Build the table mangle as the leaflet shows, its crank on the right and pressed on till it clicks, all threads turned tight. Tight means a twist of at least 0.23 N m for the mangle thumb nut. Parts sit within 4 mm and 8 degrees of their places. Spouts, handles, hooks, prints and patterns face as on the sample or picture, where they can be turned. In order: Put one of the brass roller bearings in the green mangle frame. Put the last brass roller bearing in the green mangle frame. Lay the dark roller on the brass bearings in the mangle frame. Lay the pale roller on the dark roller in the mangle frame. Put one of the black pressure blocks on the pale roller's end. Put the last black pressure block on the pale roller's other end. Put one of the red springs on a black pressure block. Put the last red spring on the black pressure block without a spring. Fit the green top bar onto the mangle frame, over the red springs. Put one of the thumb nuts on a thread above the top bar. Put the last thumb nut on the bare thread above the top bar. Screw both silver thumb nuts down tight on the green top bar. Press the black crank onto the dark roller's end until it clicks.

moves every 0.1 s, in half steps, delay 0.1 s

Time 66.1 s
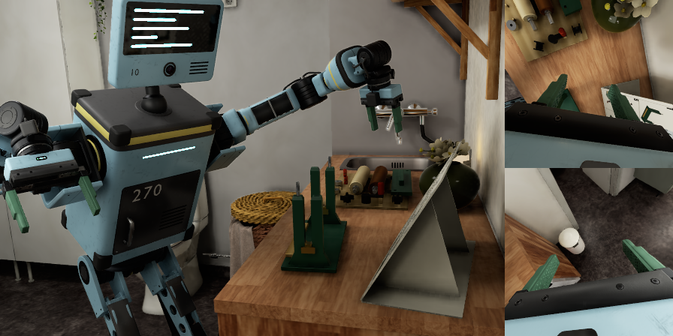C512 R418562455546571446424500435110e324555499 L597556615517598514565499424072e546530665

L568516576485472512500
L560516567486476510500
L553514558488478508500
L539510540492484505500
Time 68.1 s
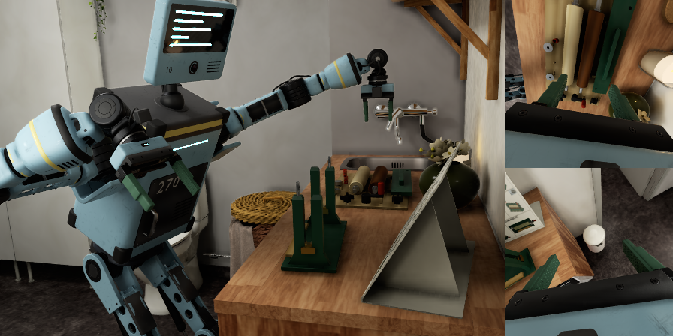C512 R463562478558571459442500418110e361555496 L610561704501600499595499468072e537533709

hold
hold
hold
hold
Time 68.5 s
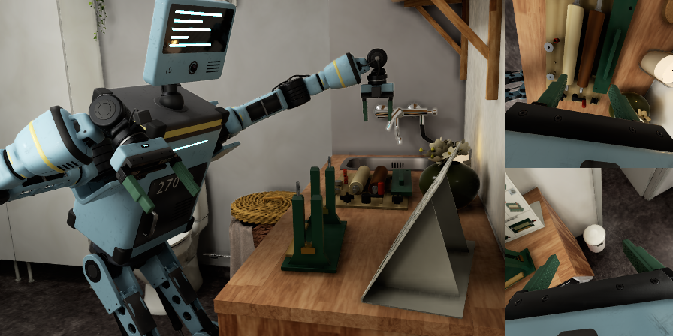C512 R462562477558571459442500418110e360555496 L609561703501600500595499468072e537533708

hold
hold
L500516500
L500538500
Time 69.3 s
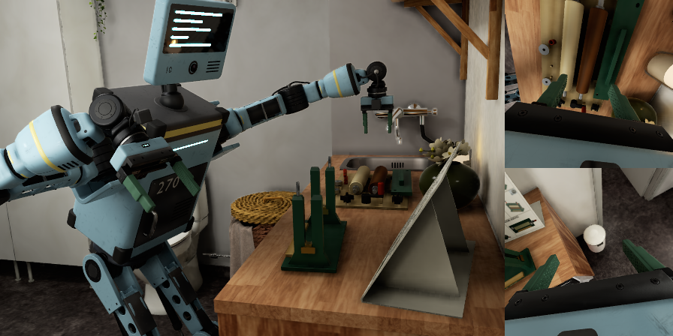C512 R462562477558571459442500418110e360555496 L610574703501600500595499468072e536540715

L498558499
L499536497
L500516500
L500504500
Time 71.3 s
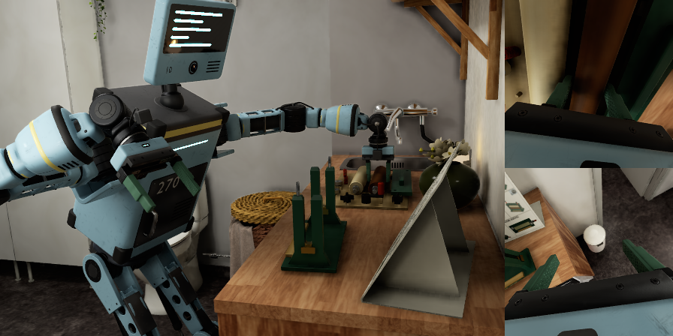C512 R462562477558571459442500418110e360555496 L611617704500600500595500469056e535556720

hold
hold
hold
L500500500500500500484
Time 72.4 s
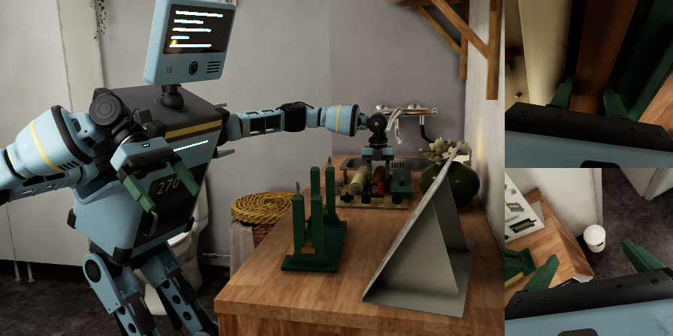C512 R462562477558571459442500418110e360556496 L611617704500600500595500469049e535556720

L501438498500502500500
L498422495500504500500
L489422483500512500500
L478436473500522500500
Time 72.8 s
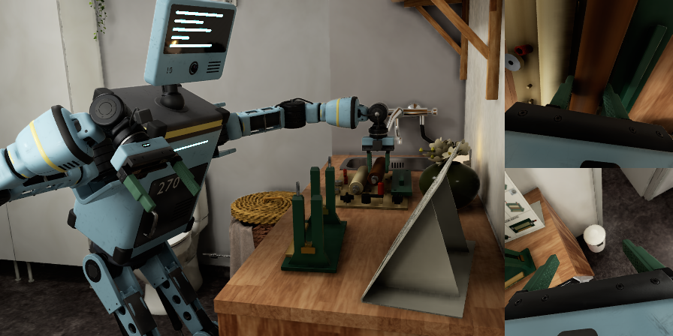C512 R462562477558571459442500418110e360556496 L610606704500600500595500467049e535552720

L467454462500530500500
L464466454500536500500
L462472452500538500500e490488511
L460472451500538500500e492486510
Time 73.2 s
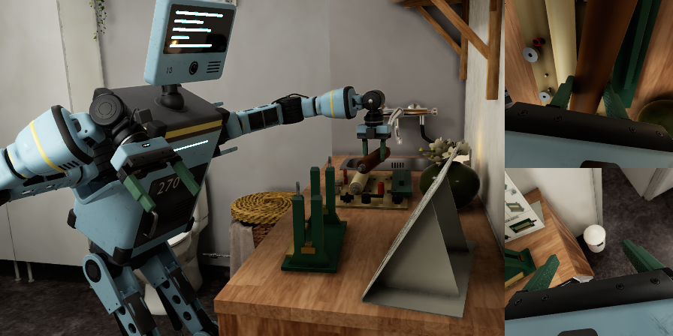C512 R462562477558571459442500418110e360556496 L604595696500600500585500448049e533549724

L461472449500538500500
L460472451500538500500
L460472451500538500500
L462472452500538500500
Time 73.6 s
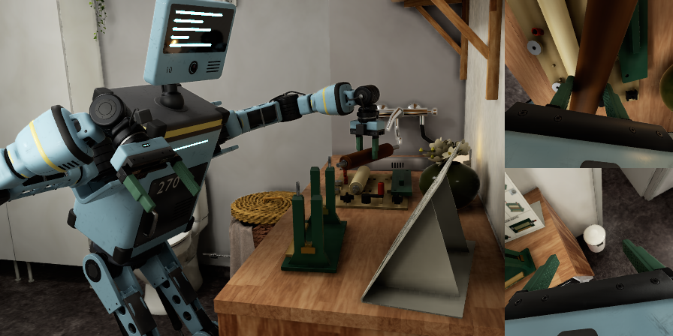C512 R462562477558571459442500418110e360555496 L596590685500600501566500425049e531547725

L462472452499538502500
L460472451500538500500
L460472451500538500500
L460472451500538500500
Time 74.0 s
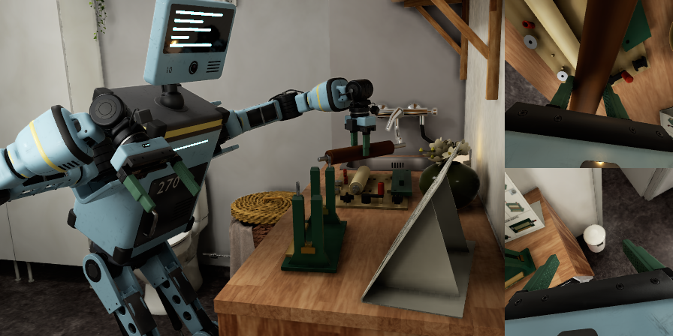C512 R462562477558571459442500418110e360555496 L588584675501600500542500409049e531546725

L463470450500538500500e505484487
L462472452500538500500e506482485
L462472452500538500500e506482483
L460472451500538500500e507482481
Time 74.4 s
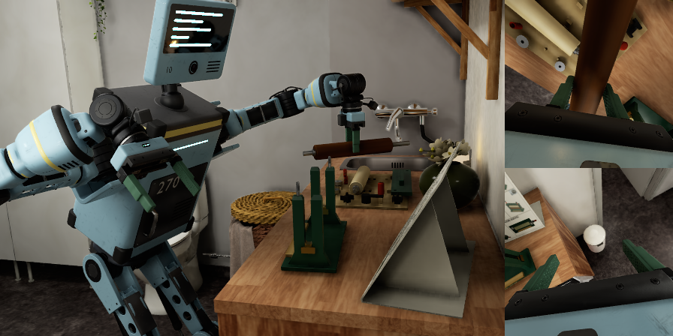C512 R462562477558571459442500418110e360555496 L579579664501600500514500401049e533543722

L460472451500538500500
L462472452500538500500
L462472452500538500500
L462472452500538500500
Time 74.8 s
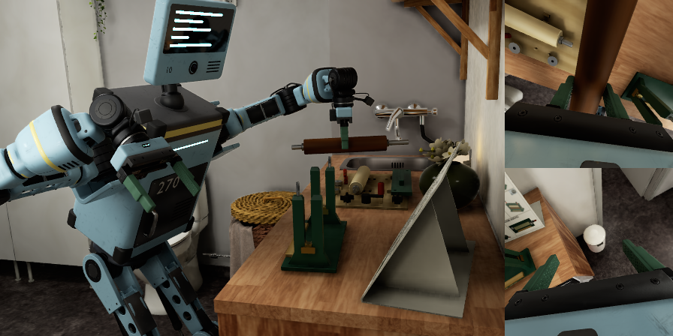C512 R462562477558571459442500418110e360555496 L571573653501600500484501401049e534539718

L460472451500538500500
L460472451500536500500
L462472452500536500500
L462472452500538500500e506476466
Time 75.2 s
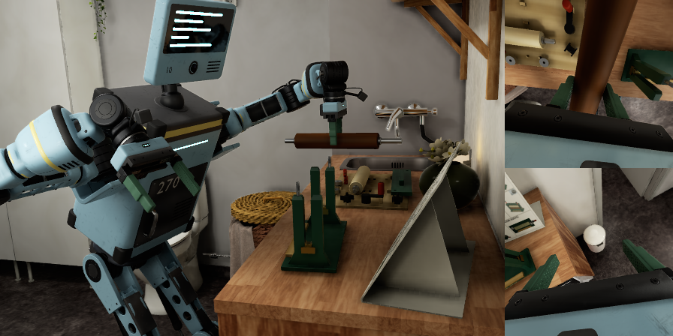C512 R462562477558571459442500418110e360555496 L563568642501600500456501410049e537536711

L462474452500538500500e505474463
L462472452500538500500
L462472452500538500500
L462474452500538500500
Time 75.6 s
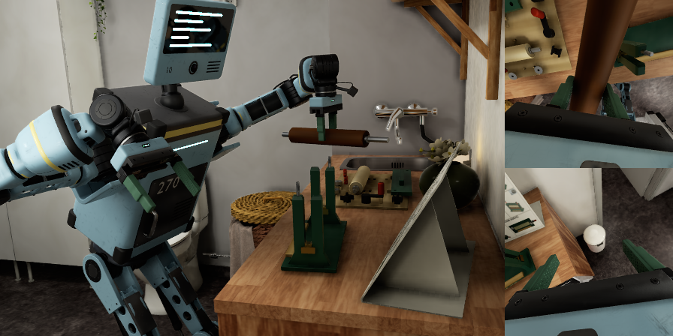C512 R462562477558571459442500418110e360555496 L554562632501600500432501427049e538531703

L460480451500538500500
L460484451500538500500
L460490451500538500500
L460494451499538502500
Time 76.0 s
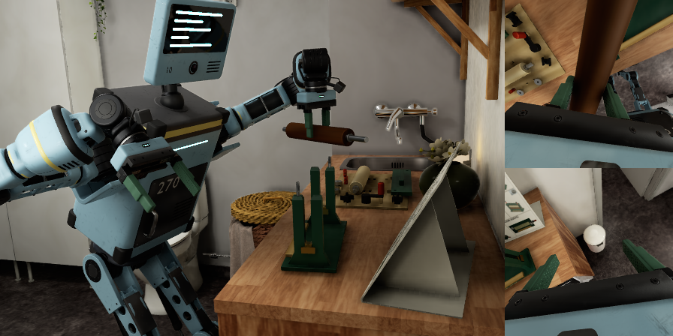C512 R462562477558571459442500418110e360555496 L546558621502600500414502450049e540528693

L460498451499538502500e501490456
L459502449500538500500e500490453
L459506449500536500500e500494453
L459510449500536500500e499496451
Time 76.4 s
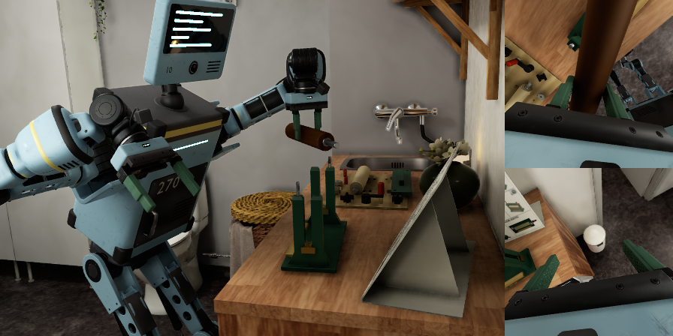C512 R462562477558571459442500418110e360555496 L537558610501600500403501477049e540526683

L459508449500538500500
L460508451500538500500
L464508454500534500500
L468506460500530500500
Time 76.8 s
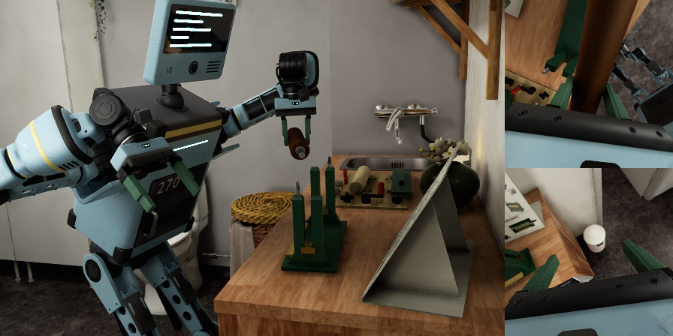C512 R462562477558571459442500418110e360555496 L529561598501600500400501506049e540526672

L476502472500520500500
L487500484500512500500
L494500493
hold
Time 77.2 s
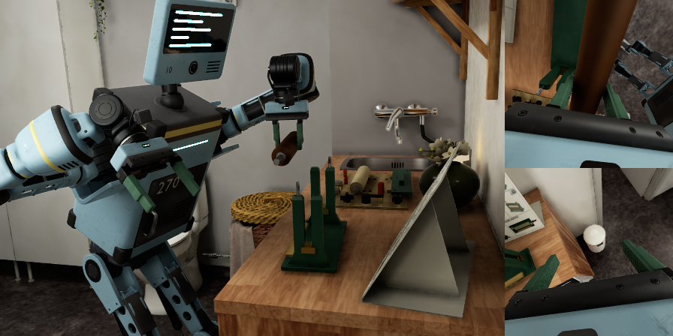C512 R462562477558571459442500418110e360555496 L523562592501600500403501523049e539526664

hold
L500496500
L501496498
L509498486
L519500473500502500500
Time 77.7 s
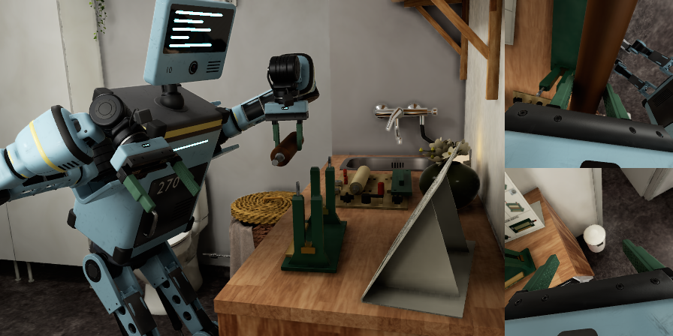C512 R462562477558571459442500418110e360555496 L524562591501600500403501523049e539527664

L525500460
L530500454
L531500452
L531502450500502500500
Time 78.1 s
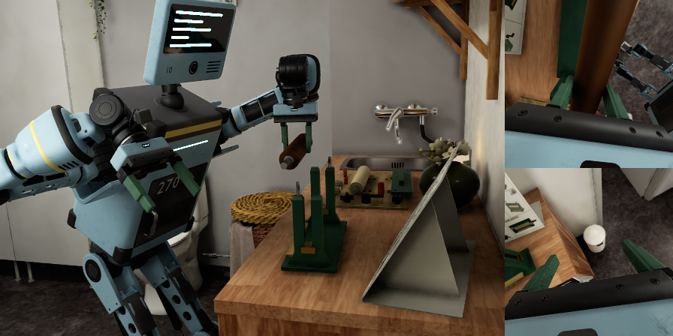C512 R462562477558571459442500418110e360555496 L529563582501600501403501524049e538528657

L531502450
L531502452
L526508458
L521518467
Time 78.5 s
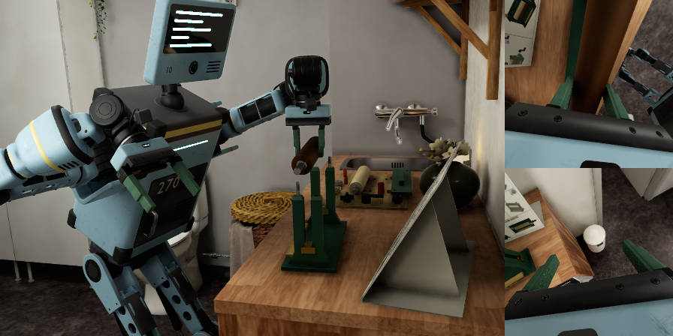C512 R462562477558571459442500418110e360555496 L536564572500600501403500525049e535529646

L511528483
L503536497
L499538502
L497538501
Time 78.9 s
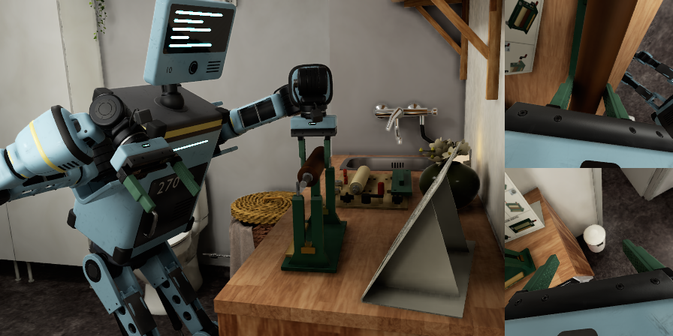C512 R462562477558571459442500418110e360555496 L539571568501600501403501525049e534532643

L498538499e506512507
L500538500
L499540502
L499544502
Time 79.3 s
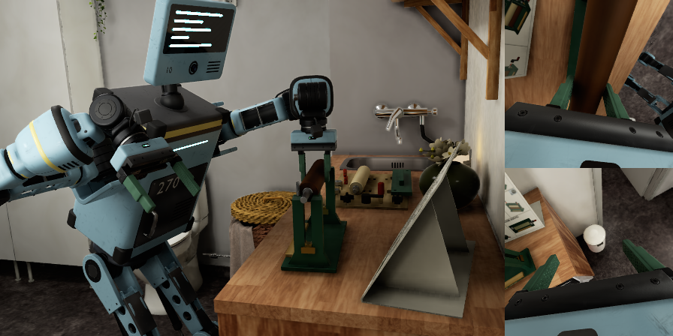C512 R462562477558571459442500418110e360556496 L538580568501600501403501525049e536536644

L500554500500502500500
L498562499
L497566501
L497564501
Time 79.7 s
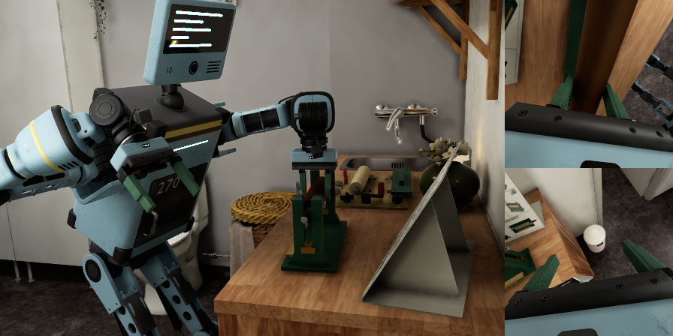C512 R462562477558571459442500418110e360556496 L538594568501600500403501525049e538542645

L499554502
L498544499
L498530499
L498518499
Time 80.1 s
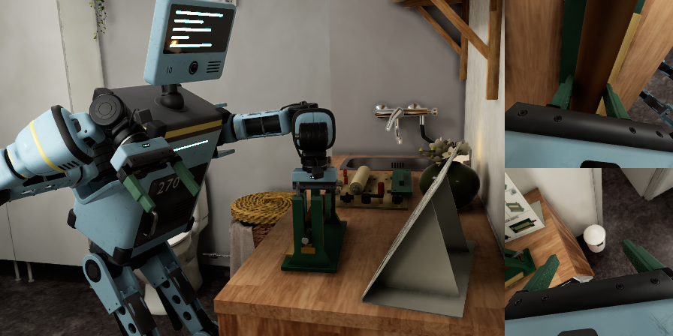C512 R462562477558571459442500418110e360556496 L539605568501600501403501525049e539549645

L497508501
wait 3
L500498500500500500500
hold
hold
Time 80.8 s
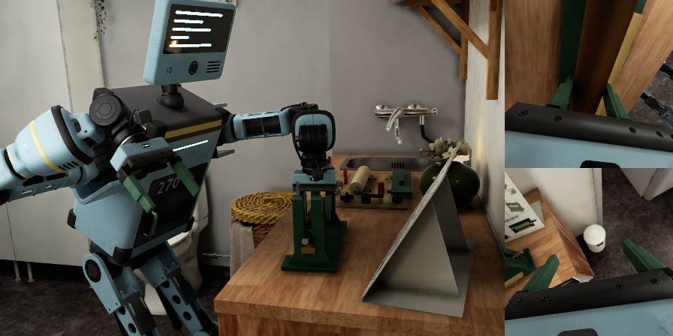C512 R462562477558571459442500418110e360556496 L539606568501600500403501525049e539550645

hold
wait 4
L500498500500500500517
L500506500
L498508499
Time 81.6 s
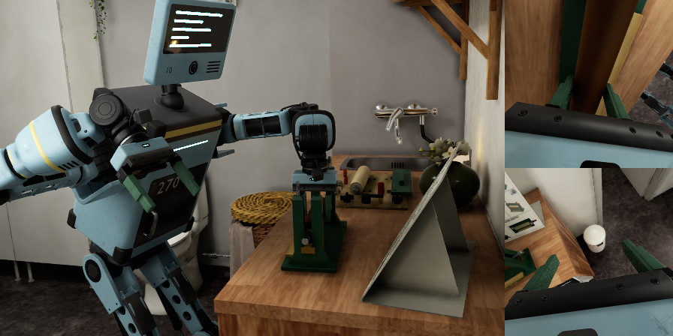C512 R462562477558571459442500418110e360556496 L539606568501600500403501525058e539550645

L498492499
L500464500
L502430501
L502404501
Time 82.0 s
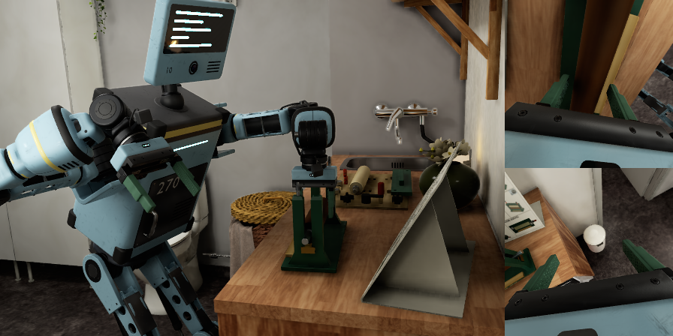C512 R462562477558571459442500418110e360556496 L538601568501600500403501525066e539548645

L502390501
L501388503
L505394510
L511408528500502500506
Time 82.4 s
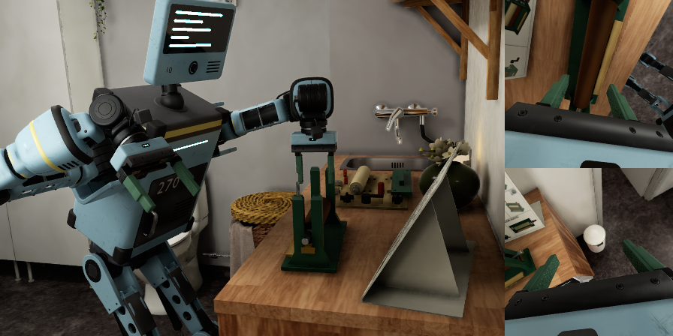C512 R462562477558571459442500418110e360556496 L539577569501600500403501525066e537538645

L526448561
L539490591
L545514604e532508597
L543518603500502500500e526512603
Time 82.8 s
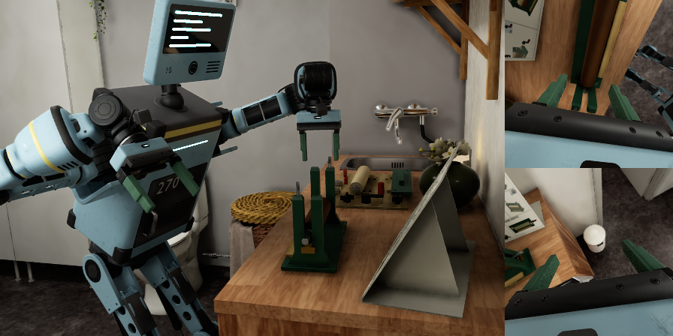C512 R462562477558571459442500418110e360556496 L545569584501600499403501526072e539533656

L542518601e519516599
L543516603502502501500
L543518603
L543516603500502500500
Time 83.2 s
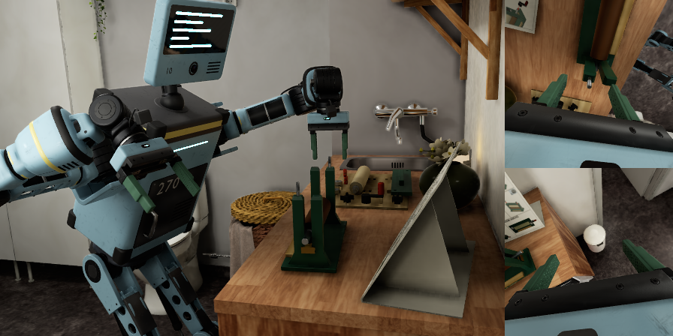C512 R462562477558571459442500418110e361556496 L554573606501600500404501527072e544536678

L543518603
L543518603502502501500
L543518601e482516583
L543518601e479518580
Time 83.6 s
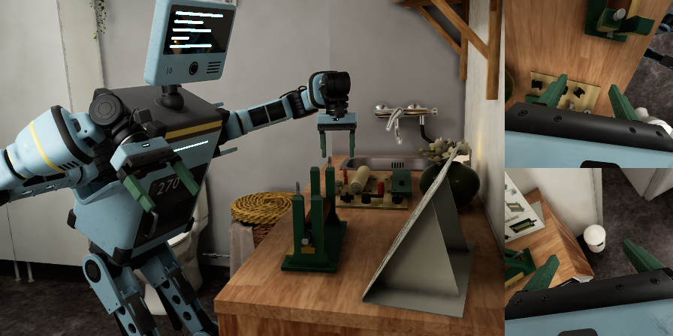C512 R462562477558571459442500418110e361556496 L563577629501600500404501529072e543542698

L541516603500502500500e474516576
L543518603
L543518603
L543516601500502500500
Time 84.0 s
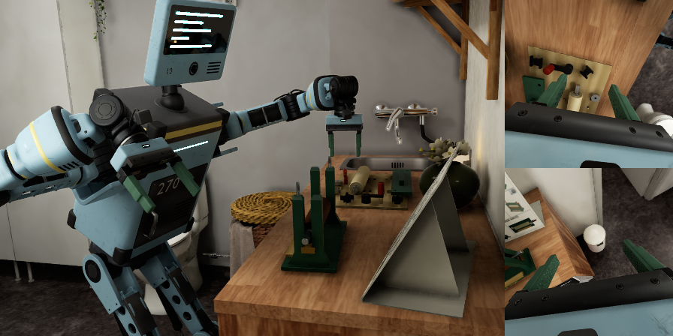C512 R462562477558571459442500418110e361556496 L573581652500600500405501530072e537545715

L543518601
L545518604
L543516603503502499500
L543516601
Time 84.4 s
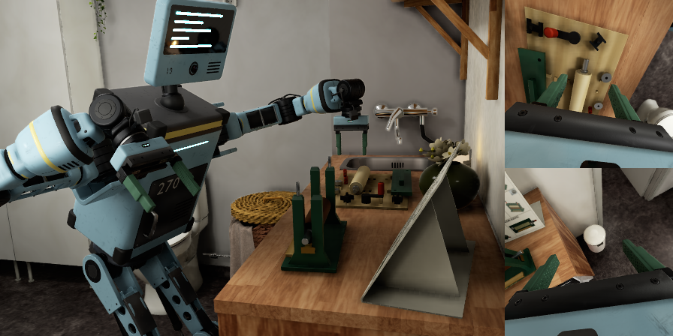C512 R462562477558571459442500418110e361556496 L582584675500600499405500531072e531550727

L543518601e481506529
L543518601500502500500e483504523
L540516594e489504517
L535514579e493504508
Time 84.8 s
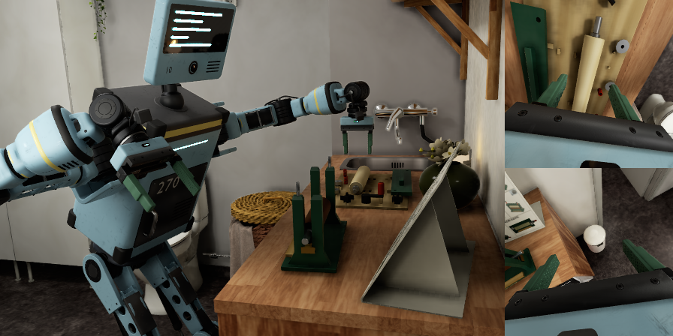C512 R462562477558571459442500418110e360555496 L591588697500600500405500532072e526552733

L524508556
L515506533
L507502515
hold
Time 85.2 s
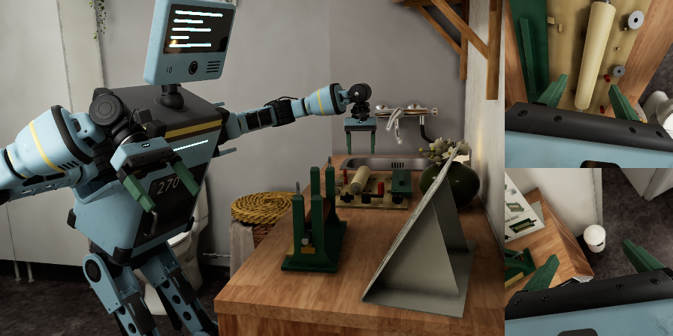C512 R462562477558571459442500418110e360555496 L596590708500600500405500532072e525553734

L500500500
L500500500
L500504500500500500488
L498518499
L496536500
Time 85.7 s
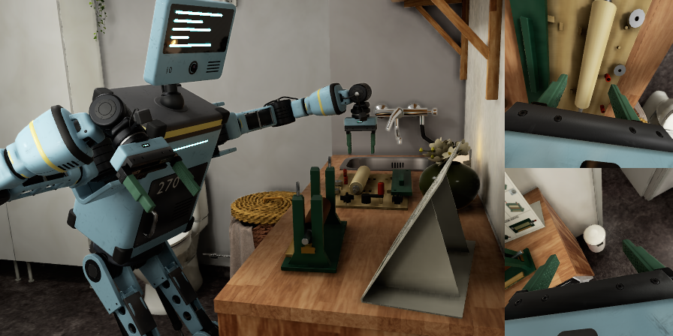C512 R462562477558571459442500418110e360555496 L596590708500600500405500533065e525553734

L496560500500498500500
L495578502500496500500
L495576502
L498564499
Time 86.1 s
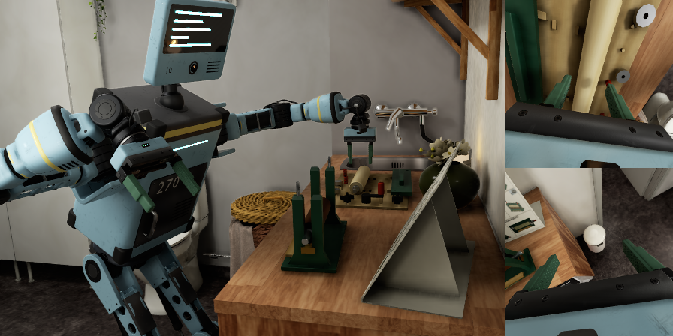C512 R462562477558571459442500418110e360555496 L595603708500600500405500531060e524556736

L498548499
L498538499
L500530500
L500522500
